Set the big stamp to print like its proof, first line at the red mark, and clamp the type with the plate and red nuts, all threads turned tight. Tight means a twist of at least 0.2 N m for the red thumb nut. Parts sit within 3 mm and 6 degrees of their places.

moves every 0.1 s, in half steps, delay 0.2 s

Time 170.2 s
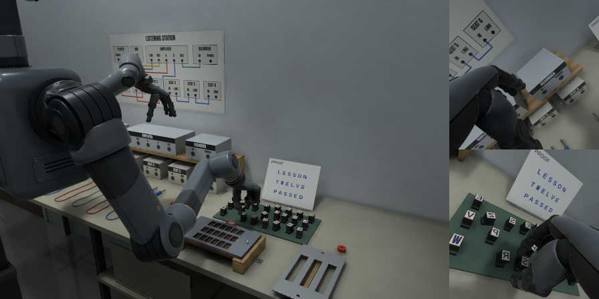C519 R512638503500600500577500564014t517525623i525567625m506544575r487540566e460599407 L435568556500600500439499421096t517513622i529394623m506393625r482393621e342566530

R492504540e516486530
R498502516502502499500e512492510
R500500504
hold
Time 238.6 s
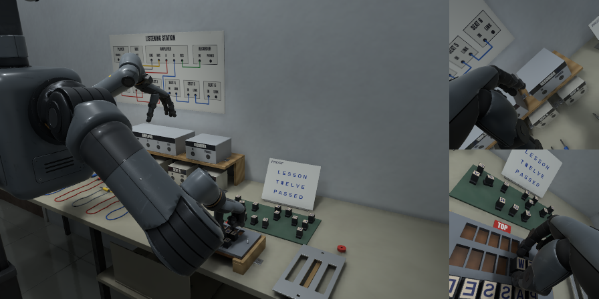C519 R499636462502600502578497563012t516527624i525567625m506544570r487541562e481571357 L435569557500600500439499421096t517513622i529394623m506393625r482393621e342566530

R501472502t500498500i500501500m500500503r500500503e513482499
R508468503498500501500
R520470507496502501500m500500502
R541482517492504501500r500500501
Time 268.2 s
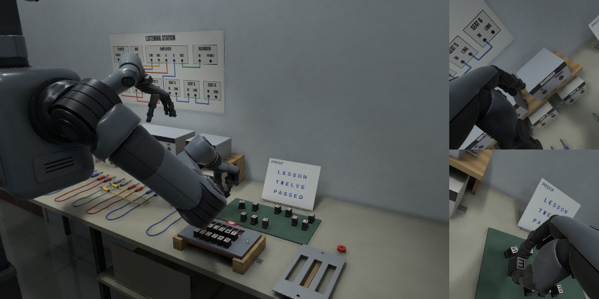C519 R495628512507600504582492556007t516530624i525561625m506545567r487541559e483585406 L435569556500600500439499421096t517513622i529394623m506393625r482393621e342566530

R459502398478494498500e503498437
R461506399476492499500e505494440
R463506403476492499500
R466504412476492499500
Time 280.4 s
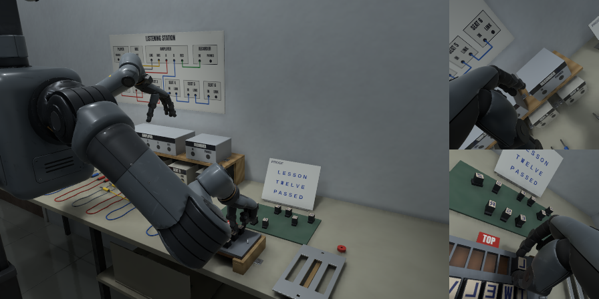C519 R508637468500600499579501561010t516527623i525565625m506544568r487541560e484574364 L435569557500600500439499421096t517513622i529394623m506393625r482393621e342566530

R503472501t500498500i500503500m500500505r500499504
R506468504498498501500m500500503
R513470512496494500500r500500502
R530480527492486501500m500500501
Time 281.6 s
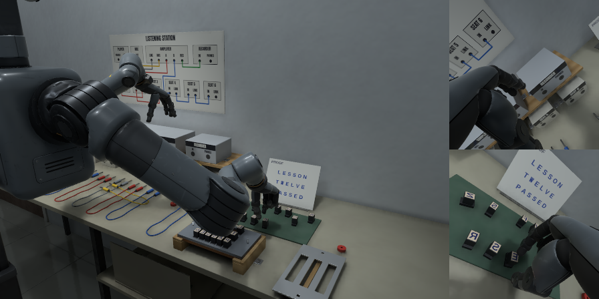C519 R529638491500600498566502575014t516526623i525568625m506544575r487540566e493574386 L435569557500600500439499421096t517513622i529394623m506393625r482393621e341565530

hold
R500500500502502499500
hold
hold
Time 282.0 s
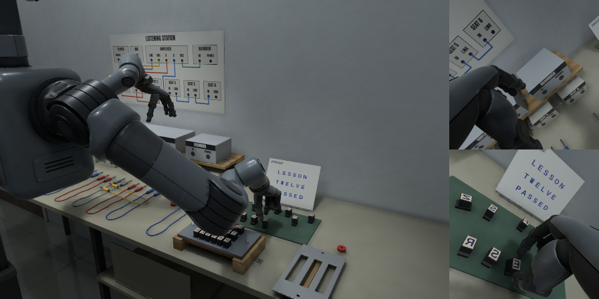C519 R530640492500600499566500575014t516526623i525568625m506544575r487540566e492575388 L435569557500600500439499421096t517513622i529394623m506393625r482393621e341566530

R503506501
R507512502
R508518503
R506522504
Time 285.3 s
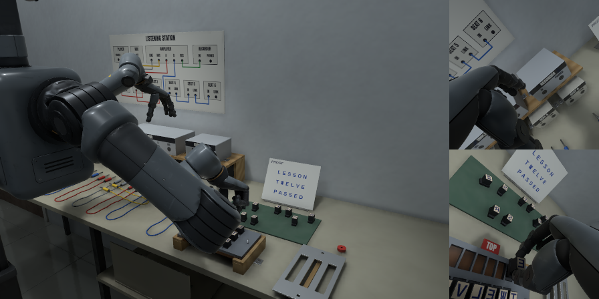C519 R503628471511597478577506563007t516530623i525562625m506544567r487541560e488576376 L435569556500600500439499421096t517513622i529394623m506393625r482393621e342566530

hold
R501516502497504499500
R500528504496508500500
R499528503
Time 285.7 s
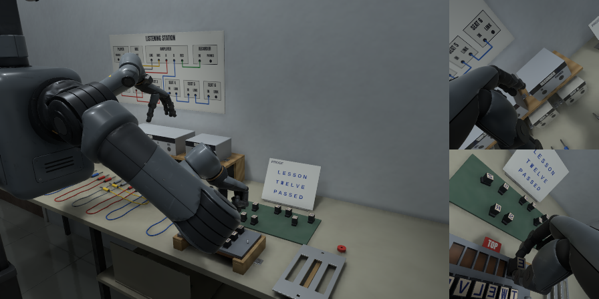C519 R503629472511597477578506562007t516530623i525562625m506544567r487541560e488576377 L435568556500600500439499421096t517513622i529394623m506393625r482393621e342566530

R498522501
R500514500
R500508500t502504499r500501499
R498504505
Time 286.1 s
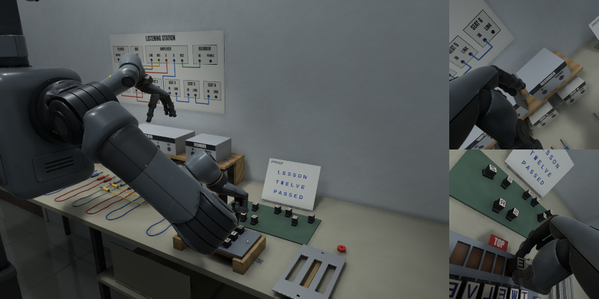C519 R503634472510596475579507560007t516530623i525562625m506544567r487541560e487578378 L435569557500600500439499421096t517513622i529394623m506393625r482393621e341566530

R498502505504500500500
R501504497515500505500
R504506488528500511500e494484446
R507510484531500514500e492480439
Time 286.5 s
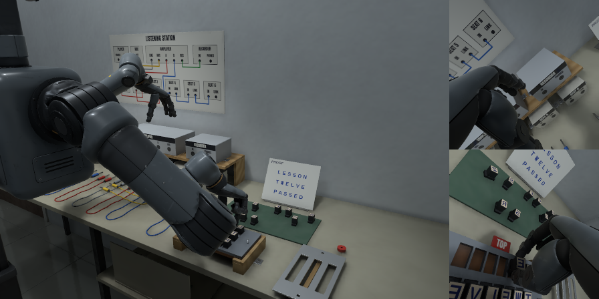C519 R503635473509598480579506561007t517529623i525561625m506544567r487542559e486578376 L435569557500600500439499421096t517513622i529394623m506393625r482393621e341566530

R508510486527500513500
R503506492516500509500
hold
hold
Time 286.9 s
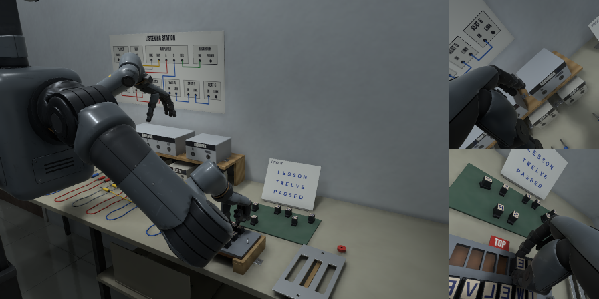C519 R504637470500600498579501561007t517529623i525561625m506544567r487542559e484575366 L435568556500600500439499421096t517513622i529394623m506393625r482393621e342566530

hold
R500502500t501504499i500497499
Rt500501500i500499500
R501500502t500499500i500501500
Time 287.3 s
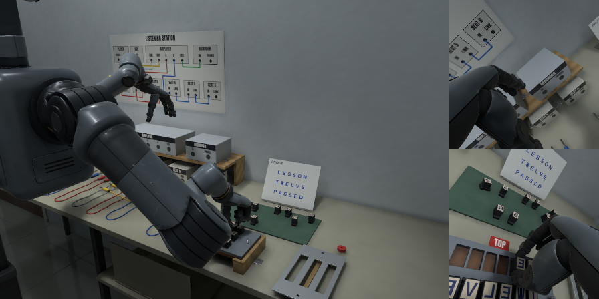C519 R504637471500600499579501561007t517529623i525561625m506544567r487542559e484575366 L435569557500600500439499421096t517513622i529394623m506393625r482393621e342566530

Rt500499500i500501500
Rt500498500i500502500
hold
hold
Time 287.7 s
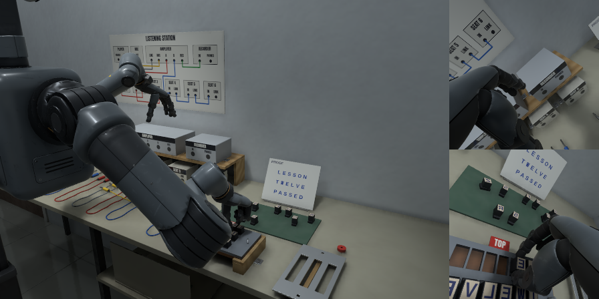C519 R504637471500600499579501561010t517527623i525563625m506544567r487542559e484575366 L435569557500600500439499421096t517513622i529394623m506393625r482393621e342566530

Ri500501500
R500496500t500501500i500502500m500500504r500499503
R500484500m500500506r500499505
R501474502t500498500i500503500m500500506r500499505
R505468507
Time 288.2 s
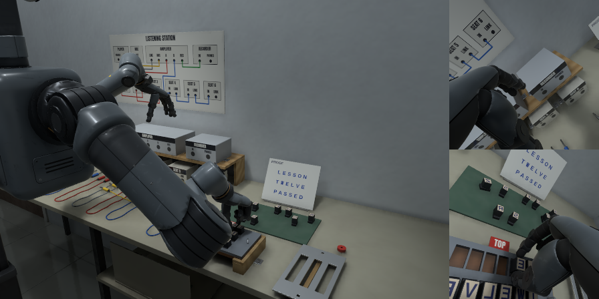C519 R504635471500600499579501561011t517527623i525565625m506544571r487541562e484575366 L435569557500600500439499421096t517513622i529394623m506393625r482393621e342566530

R512468515501498497500r500499502
R525480531502496493500m500500501
R536496550501494491500r500500501
R544512571502498493500r500500501
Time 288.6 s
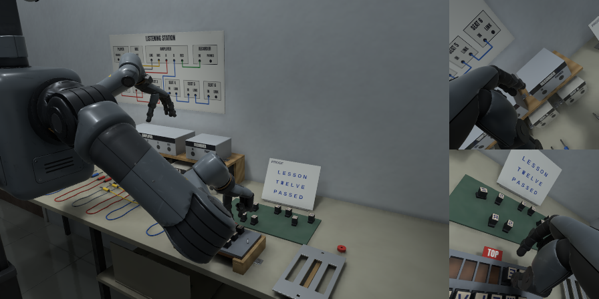C519 R507629474502600499578499562014t517525623i525567625m506544574r487540566e487574369 L435568556500600500439500421096t517513622i529394623m506393625r482393621e342566530

R549524582503502497500e510524582
R543536580501508502500e505522586
R535542570500514506500
R521536550501514508500
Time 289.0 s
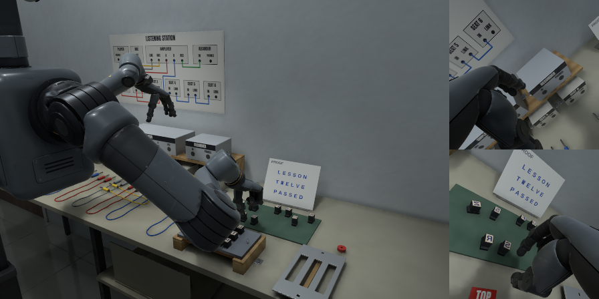C519 R517634490504600500579497561014t517525623i525567625m506544574r487540567e489579385 L435569557500600500439499421096t517513622i529394623m506393625r482393621e342566530

R511524530502510506500
R505510513
hold
R500500500500500500500
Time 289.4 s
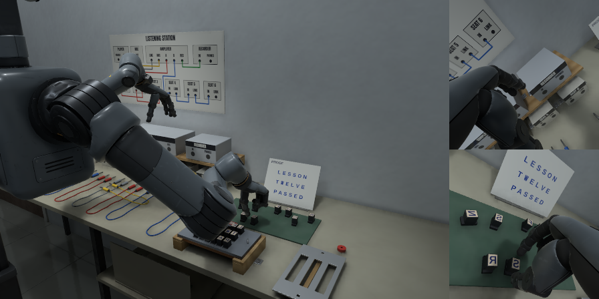C519 R520640498500600500583500555014t517525623i525567625m506544574r487540567e487582395 L435569557500600500439499421096t517513622i529394623m506393625r482393621e341566530

hold
hold
R502506499
R506512500
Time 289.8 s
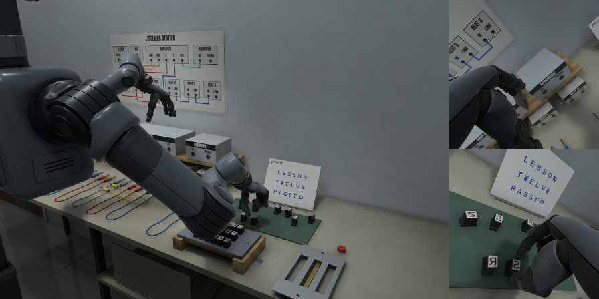C519 R520640498500600500583500555014t517525623i525567625m506544574r487540567e487582395 L435569557500600500439499421096t517513622i529394623m506393625r482393621e342566530

R509518501500502500500
R507522502
R503520501
R500516500
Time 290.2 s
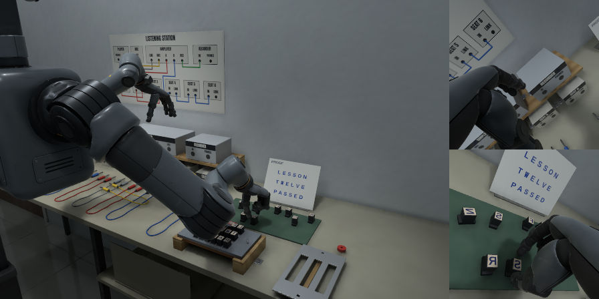C519 R522643498500600500584500555014t517525623i525567625m506544574r487540567e486582396 L435569557500600500439499421096t517513622i529394623m506393625r482393621e342566530

hold
hold
hold
Rt500504500i499494500
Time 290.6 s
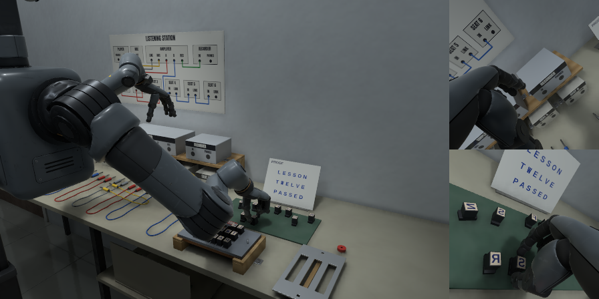C519 R522646498500600500584500555014t517525623i525567625m506544574r487540567e486583396 L435569557500600500439499421096t517513622i529394623m506393625r482393621e342566530

hold
R500500500t500504500i499494499
Rt500503500i499494499
Rt500501500i500497499
Rt501504499i500495499m500500498r500500498
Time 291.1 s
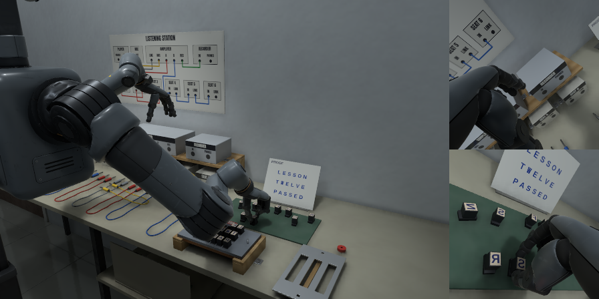C519 R522646498500600500584500555008t517528623i525561625m506544574r487540567e486583396 L435569557500600500439499421096t517513622i529394623m506393625r482393621e342566530

R500492500m500500497r500500497
R500478500t501505499i500494499m500500497r500500497
R499460496t501505499m500500497r500500497
R493442494497500499500m500500497r500500497e515482490
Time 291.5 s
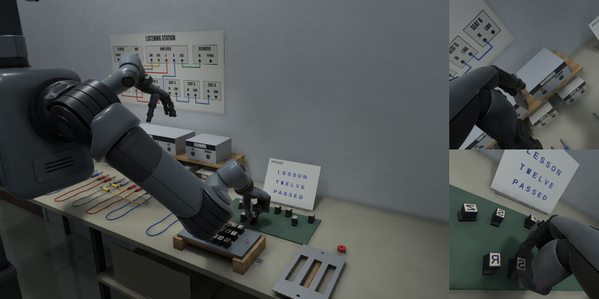C519 R522643499500600500584500555007t517529623i525561625m506544572r487540564e486583396 L435569557500600500439499421096t517513622i529394623m506393625r482393621e342566530

R482440486493502492500m500500497e515484488
R461450472488506485500e506494487
R442466454483504483500m500500498r500501499e498500479
R431472438480500486500e497498471
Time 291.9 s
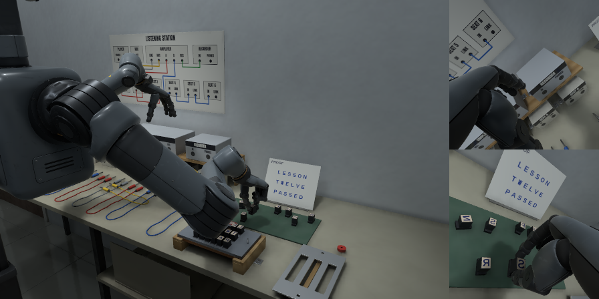C519 R518632495506600495585498553007t517528623i525560625m506544568r487540561e489580393 L435569557499600500439499421096t517513622i529394623m506393625r482393621e342566530

R430480430478492493500
R435492426479484502500
R450500436483482506500
R468504456490486506500
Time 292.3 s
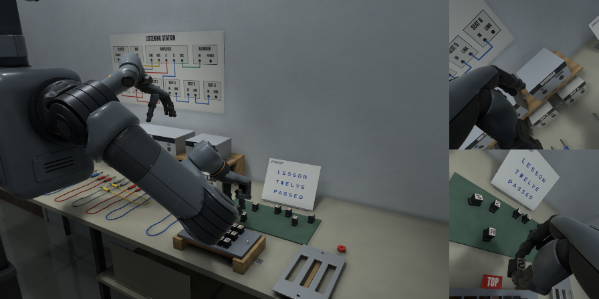C519 R504627481512598482582501558007t517528623i525560625m506544567r487541560e488579385 L435569557500600500439499421096t517513622i529394623m506393625r482393621e341566530

R482504477493492505500
R492502490
R497500499
hold
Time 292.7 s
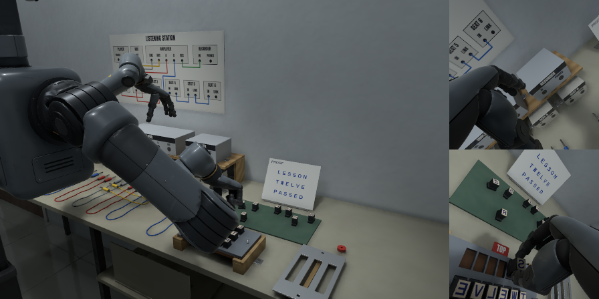C519 R499628474510597478577506563007t517528623i525560625m506544567r487541560e488578379 L435569556500600500439499421096t517513622i529394623m506393625r482393621e342566530

hold
R501514502499502498500
R501528504501502497500
R501528504
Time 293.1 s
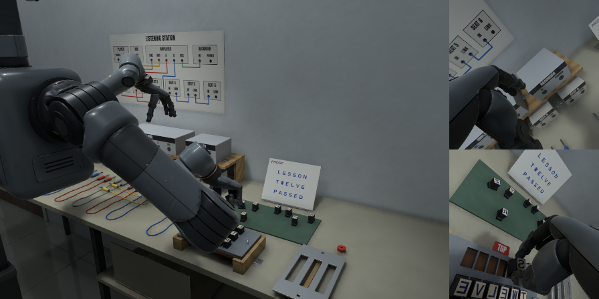C519 R499629474511597477578506563007t517528623i525560625m506544567r487541560e488578380 L435568556500600500439499421096t517513622i529394623m506393625r482393621e342566530

R501520502
R500512500
R498508501
R498504505
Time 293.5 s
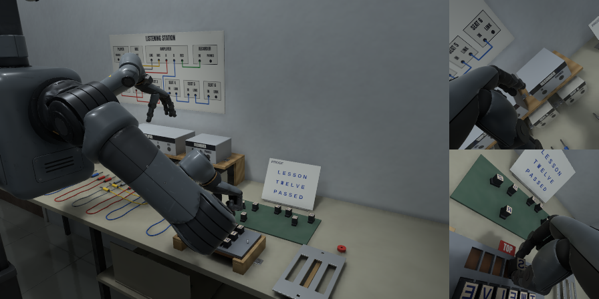C519 R499634475511597478578505562007t517528623i525560625m506544567r487541560e486580380 L435569557500600500439499421096t517513622i529394623m506393625r482393621e341566530

R498502505503500501500
R501504497515500505500e501490474
R505508490528500511500
R507510484531500514500
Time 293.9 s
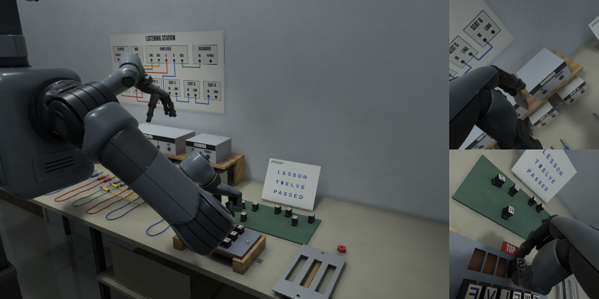C519 R499635476510598482578504563007t516528623i525560625m506544567r487541560e486579379 L435569557500600500439499421096t517513622i529394623m506393625r482393621e341566530

R508510486527500513500
R505508492516500509500
hold
hold
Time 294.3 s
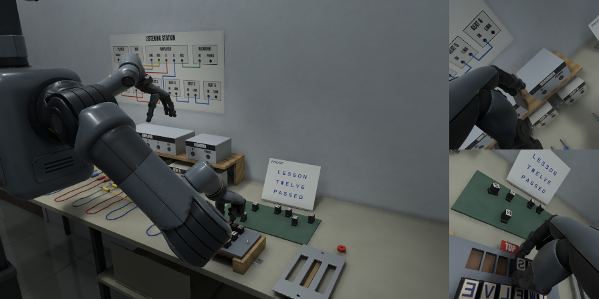C519 R500637473501600500578499563007t517528623i525560625m506544567r487541560e484576368 L435568556500600500439499421096t517513622i529394623m506393625r482393621e342566530

R500500500
R500500500t501504499i500496498
Rt500501500i500499500
Rt500499500i500501500
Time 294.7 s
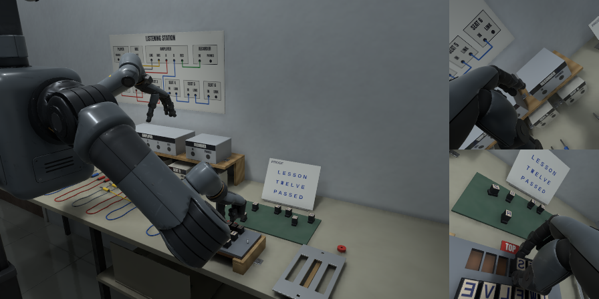C519 R500637474501600501578499563007t517528623i525560625m506544567r487541560e484576368 L435569557500600500439499421096t517513622i529394623m506393625r482393621e342566530

Rt500499500i500501500
Rt500498500i500502500
Rt500498500i500503500
Rt500497500
Rt500499500i500504500m500500503r500500502
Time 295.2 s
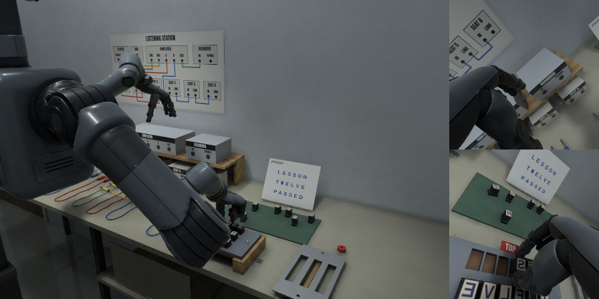C519 R500637474501600501578499563010t516526624i525562625m506544567r487541560e484576368 L435569557500600500439499421096t517513622i529394623m506393625r482393621e342566530

Rt500501500m500500505r500499504
R499498498
R499496498t500502500m500500503r500500503
R499482498i500499500m500500502r500500502
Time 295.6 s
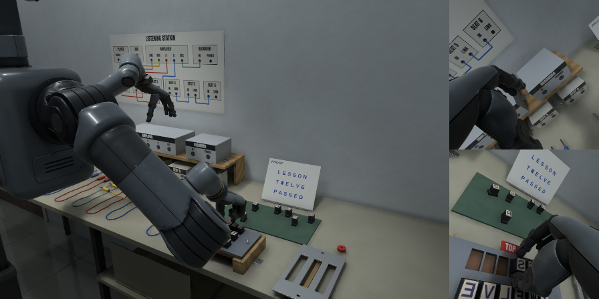C519 R500637474501600501578499563013t516525624i525566625m506544571r487540563e484576368 L435569557500600500439499421096t517513622i529394623m506393625r482393621e342566530

R501468502t500499500i500501500m500500502r500500502
R504466511499498498500m500500502
R512474525499496496500
R525484555498492490500
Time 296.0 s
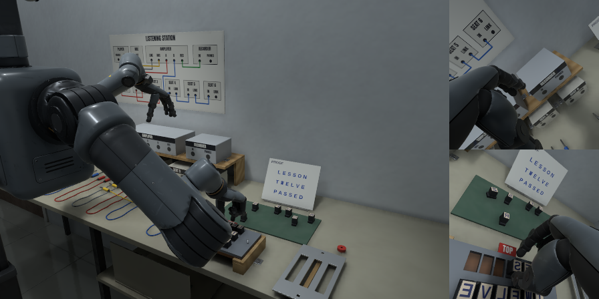C519 R500632474501600501578499563013t516526624i525567625m506544574r487540566e485575368 L435569556500600500439499421096t517513622i529394623m506393625r482393621e342566530

R536494578499488485500e521512571
R544500597501488485500e520512586
R549506605499490487500e513512596
R550516607500496496500e504512606
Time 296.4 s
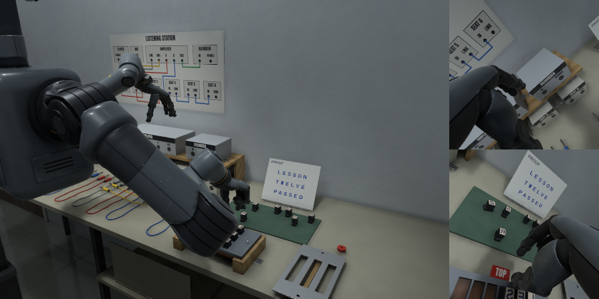C519 R506629487509600500573494568014t516525624i525567625m506544574r487540566e489577382 L435569556500600500439500421096t517513622i529394623m506393625r482393621e342566530

R549526605501504504500
R548536597501512513500
R544540588502516516500
R531532565503514514500
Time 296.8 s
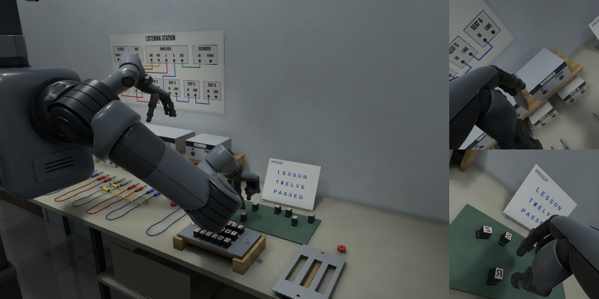C519 R517634509510600499573493568014t516525624i525567625m506544575r487540566e489579406 L435569556500600500439500421096t517513622i529394623m506393625r482393621e342566530

R520520540502510510500
R509510518
R502502506503502501500
hold
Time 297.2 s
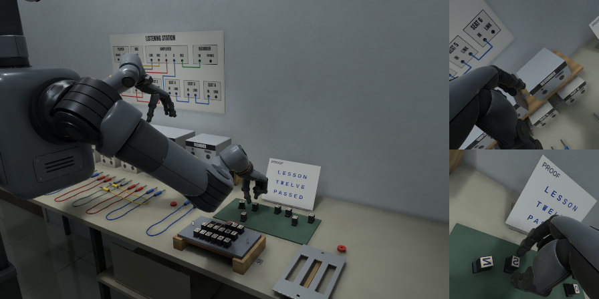C519 R523640522500600499579501562014t516525624i525567625m506544575r487540566e486579419 L435569557499600500439499421096t517513622i529394623m506393625r482393621e341566530

hold
R504506499500502500500
R509512501
R509520501500502500500
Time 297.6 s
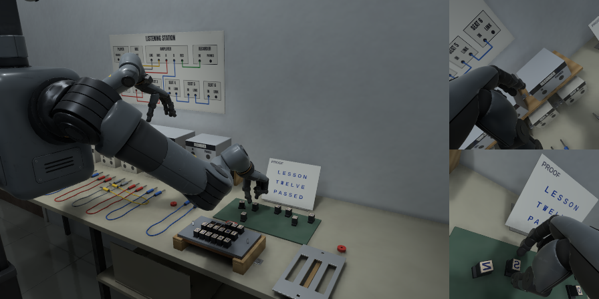C519 R524640522500600500579500561014t516525624i525567625m506544575r487540566e485579419 L435569557500600500439499421096t517513622i529394623m506393625r482393621e342566530

R507522502500502500500
R504520500
R502514499
R500508500
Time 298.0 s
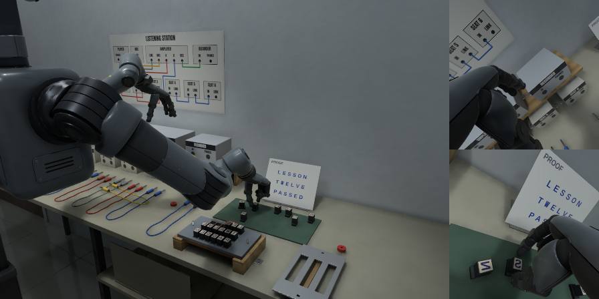C519 R526644522500600500580500560014t516525624i525567625m506544575r487540566e484579421 L435569557500600500439499421096t517513622i529394623m506393625r482393621e342566530

hold
hold
Rt501503500i500495500
Rt500506500i499493500
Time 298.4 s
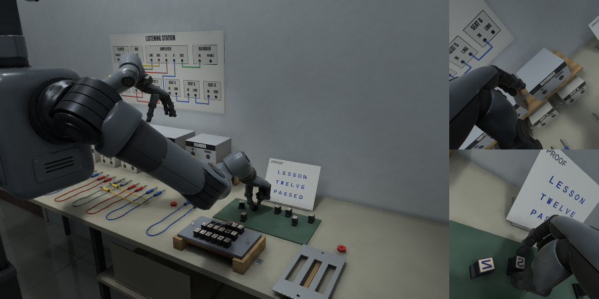C519 R526646522500600500580500560014t516525624i525567625m506544575r487540566e484580421 L435569557500600500439499421096t517513622i529394623m506393625r482393621e342566530

Rt500505500i499493499
Rt500505500i499493499
Rt501502499i500495498
Rt501505498i499494498m500500497r500500498
